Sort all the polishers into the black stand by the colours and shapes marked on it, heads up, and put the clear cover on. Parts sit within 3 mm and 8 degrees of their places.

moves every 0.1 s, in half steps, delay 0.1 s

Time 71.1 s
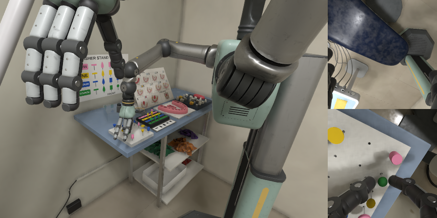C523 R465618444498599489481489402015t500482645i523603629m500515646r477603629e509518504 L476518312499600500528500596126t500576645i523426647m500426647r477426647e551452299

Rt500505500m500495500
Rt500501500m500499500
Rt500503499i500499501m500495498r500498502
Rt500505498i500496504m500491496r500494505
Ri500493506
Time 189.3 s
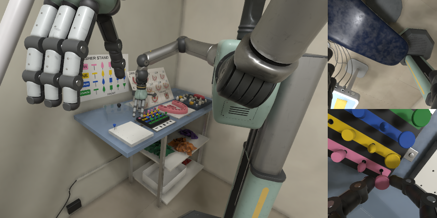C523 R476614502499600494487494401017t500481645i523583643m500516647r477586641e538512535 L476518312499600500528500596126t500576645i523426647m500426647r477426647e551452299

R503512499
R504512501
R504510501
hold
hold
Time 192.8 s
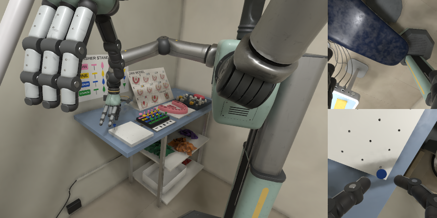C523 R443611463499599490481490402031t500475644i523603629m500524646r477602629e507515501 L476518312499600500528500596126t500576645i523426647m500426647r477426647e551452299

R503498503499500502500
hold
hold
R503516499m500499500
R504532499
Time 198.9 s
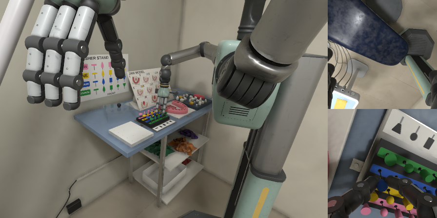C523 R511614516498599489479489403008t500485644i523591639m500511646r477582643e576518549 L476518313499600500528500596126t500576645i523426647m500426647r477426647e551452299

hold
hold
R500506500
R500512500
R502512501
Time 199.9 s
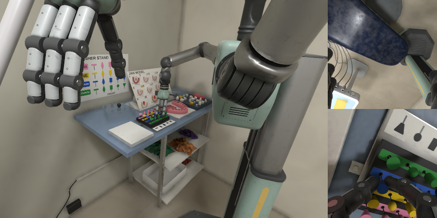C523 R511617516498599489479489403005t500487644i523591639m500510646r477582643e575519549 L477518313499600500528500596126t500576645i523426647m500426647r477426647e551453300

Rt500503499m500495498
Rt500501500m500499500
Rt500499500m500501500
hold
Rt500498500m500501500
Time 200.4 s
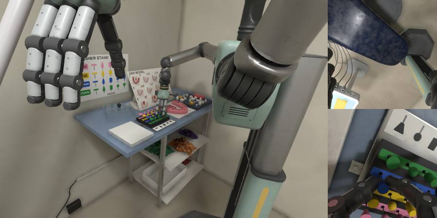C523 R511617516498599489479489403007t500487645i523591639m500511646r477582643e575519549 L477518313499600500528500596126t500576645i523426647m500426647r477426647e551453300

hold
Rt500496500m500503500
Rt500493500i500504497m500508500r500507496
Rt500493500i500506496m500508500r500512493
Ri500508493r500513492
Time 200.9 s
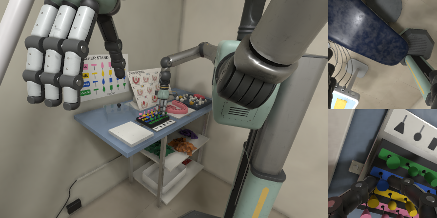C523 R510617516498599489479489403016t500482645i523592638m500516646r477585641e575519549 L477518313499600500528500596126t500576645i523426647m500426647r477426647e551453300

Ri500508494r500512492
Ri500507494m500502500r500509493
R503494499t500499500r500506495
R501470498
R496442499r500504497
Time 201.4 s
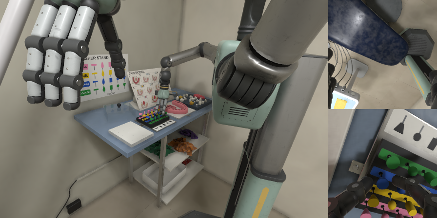C523 R511616516498599489479489403025t500478645i523601630m500521646r477600632e576518549 L476518313499600500528500596126t500576645i523426647m500426647r477426647e551453300

R479428500500508500500i500501499
R459432497500516500500r500502498
R432454497501524498500r500501499
R411482497501532498500
R403496496500534500500e412480478
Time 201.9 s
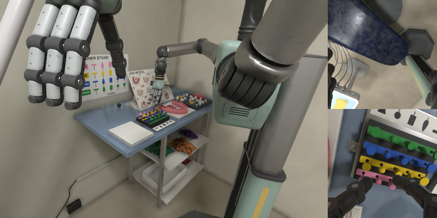C523 R499601516496599490466489407025t500478645i523602629m500521646r477602629e571513547 L477518313499600500528500596126t500576645i523426647m500426647r477426647e551452300

R402498498502534501500e416482475
R404496499502534501500e414488468
R406496499502534501500e417496465
R406494499502534501500e422500462
R405496501502534501500e420500456
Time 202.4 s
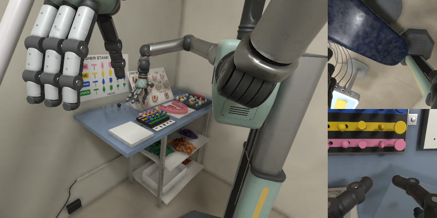C523 R472600516494599492437490423025t500478645i523602629m500521646r477603629e547510540 L476518312499600500528500596126t500576645i523426647m500426647r477426647e551452299

R405496503502536501500e418504449
R404494505502534501500e416506440
R410494507503532499500e417510432
R416494507503530499500e419510424
R435494507504524499500
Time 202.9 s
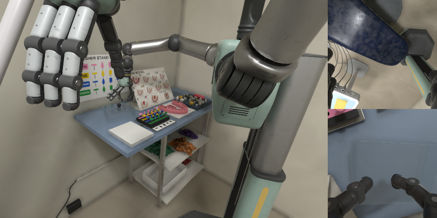C523 R446599517494600494416492446025t500478645i523602629m500521646r477603629e525511524 L476518312499600500528500596126t500576645i523426647m500426647r477426647e551452299

R458494508504516501500
R481496507502508501500
hold
hold
hold
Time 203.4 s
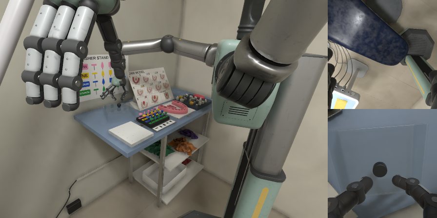C523 R438599518494600497411493455025t500478645i523602629m500521646r477603629e514512513 L476518312499600500528500596126t500576645i523426647m500426647r477426647e551452299

hold
hold
hold
R504498499
hold
hold
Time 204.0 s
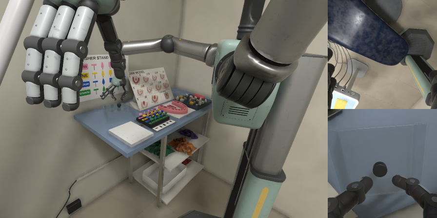C523 R438599518494600497411493455025t500478645i523602629m500521646r477603629e515512513 L476518312499600500528500596126t500576645i523426647m500426647r477426647e551452299

hold
R506514502500502500500t500496500m500504500
R506528502t500494500m500506500
R506534502
R506534502
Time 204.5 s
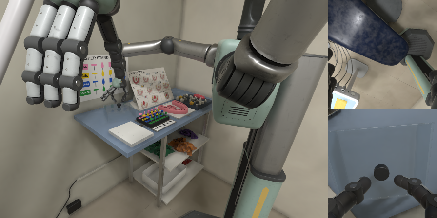C523 R438603518494600497411493456033t500474645i523602629m500525646r477603629e515514513 L476518312499600500528500596126t500576645i523426647m500426647r477426647e551452299

R504532501
R504528499
R504516499
hold
hold
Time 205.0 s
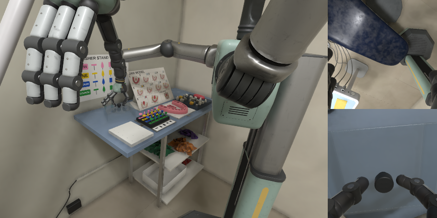C523 R439610519494600497411493456037t500472645i523602629m500527646r477603629e514519514 L476518312499600500528500596126t500576645i523426647m500426647r477426647e551452299

hold
Rt500503500m500497500
Rt500505500m500495500
hold
Rt500504500m500495500
Rt500504500m500495500
Rt500504500m500495500
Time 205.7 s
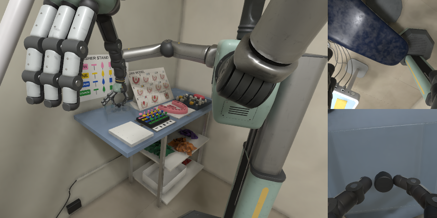C523 R439610519494600497411493456027t500477645i523602629m500522647r477603629e514519514 L476518312499600500528500596126t500576645i523426647m500426647r477426647e551452299

Rt500504500m500501500
Rt500504500m500502500
Rt500503499m500494498r500499501
Rt500508497i500495504m500483494r500495504
Rt500514494i500494505m500474490r500494505
Rt500516493i500494505m500475489r500494505
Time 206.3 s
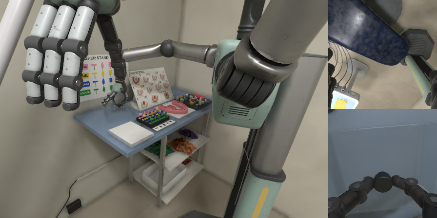C523 R439610519494600497411493456020t500481644i523600631m500519646r477600631e514519514 L476518312499600500528500596126t500576645i523426647m500426647r477426647e551452299

R503488499i500494505r500494505
R503468499t500513495i500494505m500479492r500494505
R504442499t500508498i500493505m500487496r500493505
R507422498i500493504m500488496r500493504
R518416489499498502500t500509497i500494504m500485495r500496503e516444509
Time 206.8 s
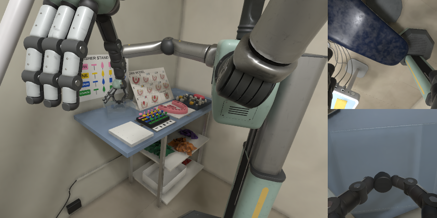C523 R439602519494600497411493456020t500481644i523591638m500518646r477591639e515515514 L476518312499600500528500596126t500576645i523426647m500426647r477426647e551452299

R540422473500492500500t500511495i500494504m500482493r500495503e536436526
R563444459500488500500t500513495i500493504m500480492r500495503e549440537
R578472447498486499500t500515494i500497502m500478491r500498501e554456540
R589490444498484499500t500516493m500475489r500498501e558476544
R594496448499482497500i500499500r500498501e556490543
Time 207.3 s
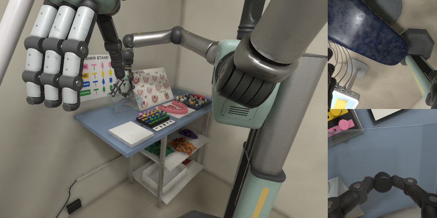C523 R453588508493600496415492447019t500481644i523583643m500518646r477585642e527500523 L477518312499600500528500596126t500576645i523426647m500426647r477426647e551452299

R597498458499482497500i500500499e559498544
R602498470498482499500r500498501e564500543
R604498489498482499500i500497501r500498501e572504544
R604496510498482499500i500495502e579506542
R595498524501484498500
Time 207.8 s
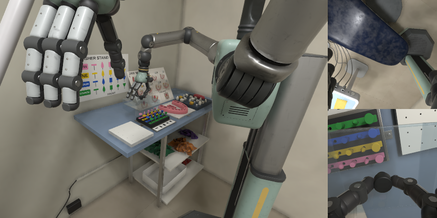C523 R480587501494600495426492434019t500481644i523582643m500518646r477582644e545499536 L476518312499600500528500596126t500576645i523426647m500426647r477426647e551452299

R579500527501486498500
R562506524499490497500
R539512515498494499500
R523512507500496500500
hold
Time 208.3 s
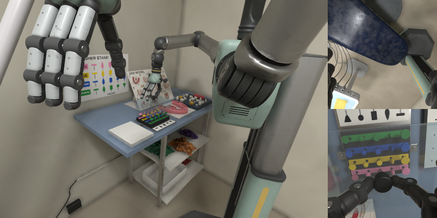C523 R496590507495600494432492427019t500481644i523578645m500518646r477582644e562503544 L477518313499600500528500596126t500576645i523426647m500426647r477426647e551452299

hold
hold
hold
R501516498501502498500
R501534496503504499500
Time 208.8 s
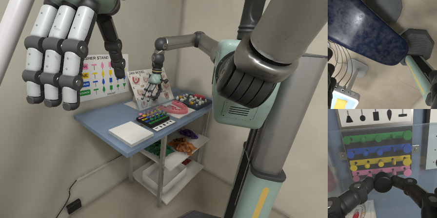C523 R497590507495600495433493426019t500481644i523578645m500518646r477582644e563504544 L476518312499600500528500596126t500576645i523426647m500426647r477426647e551452299

R501540496
R501538496
R503536499
R503530499
R504516499e494500498
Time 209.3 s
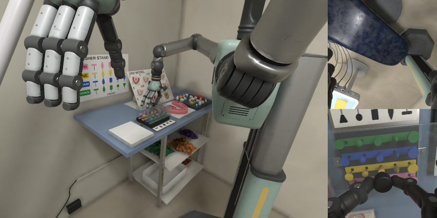C523 R496601506496600496431494427019t500481644i523578645m500518646r477582644e560507544 L476518313499600500528500596126t500576645i523426647m500426647r477426647e551452299

hold
R500496500
hold
hold
hold
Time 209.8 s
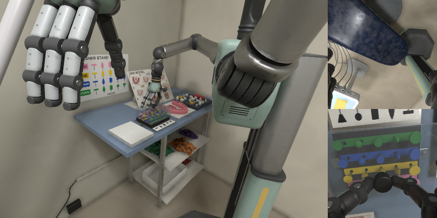C523 R496603506496600496431494427019t500481644i523578645m500518646r477582644e559507544 L477518312499600500528500596126t500576645i523426647m500426647r477426647e551452299

R500502500
R501504498
R503506499
R503510499
R503514499
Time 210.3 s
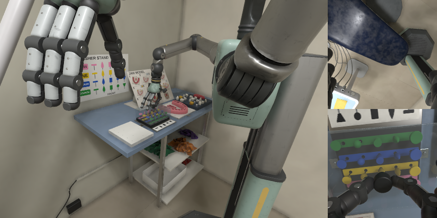C523 R496604506495600496431494427019t500481644i523578645m500518646r477582644e559508544 L476518312499600500528500596126t500576645i523426647m500426647r477426647e551452299

R503520499t500515494r500499500
R502524501
R504528501
R504528501r500497501
hold
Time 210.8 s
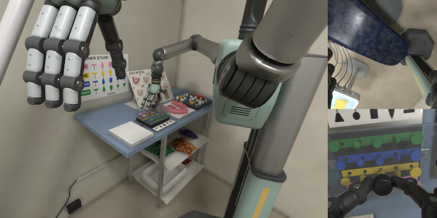C523 R496605506495600496431493427019t500481643i523578645m500518645r477580644e558509544 L477518312499600500528500596126t500576645i523426647m500426647r477426647e550452299

hold
R504510501
R504496501
R504492501498498499500
R506492502500496500500
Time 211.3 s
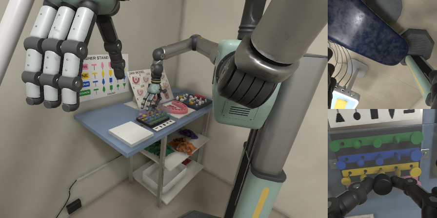C523 R496605506496600496432494427019t500480644i523578645m500517646r477578645e558509544 L476518312499600500528500596126t500576645i523426647m500426647r477426647e550452299

hold
hold
hold
hold
hold
